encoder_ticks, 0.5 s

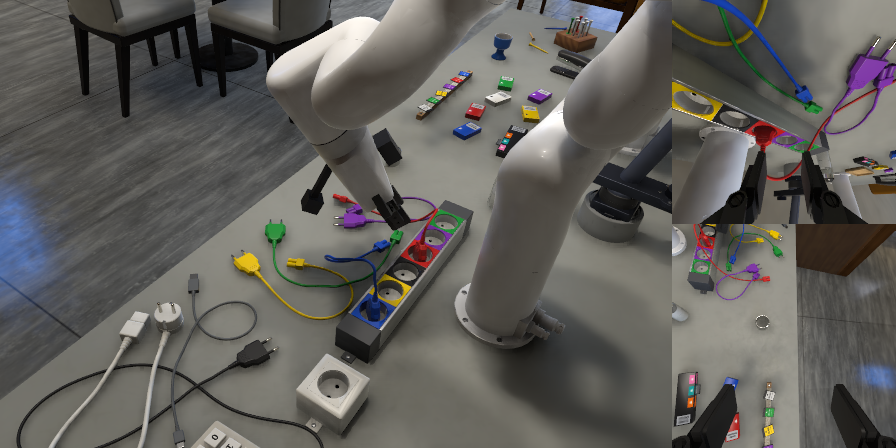R joints 28 -18 -1 135 34 44 -94, 441 -66 279, 15 52 -84, 97 9 23, 89. L joints 1 -21 -23 157 9 72 24, 254 345 117, -37 -41 -83, 73 -68 1, 36. Camera -61 905 627, 45 -61 -65, -78 -63 4
2366,1847,2031,3589,2437,2549,983,89,2062,1814,1791,3830,2145,2869,2322,36

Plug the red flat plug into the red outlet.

2366,1847,2031,3590,2437,2548,983,89,2167,2009,1867,3712,2232,2754,2300,36
